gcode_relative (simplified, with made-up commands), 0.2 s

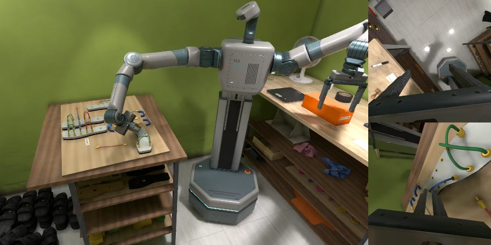R 348 -599 61, -70 24 -67, 56 -40 -72, 18. L 472 380 371, 0 0 -100, 0 -100 0, 128. Base. Camera 1527 -204 833, -86 -9 -51, -12 99 4

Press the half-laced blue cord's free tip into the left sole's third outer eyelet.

T1 G91 G1 X0.0 Y0.1 Z0.0 A0.0 B0.1 C0.5 S0.0
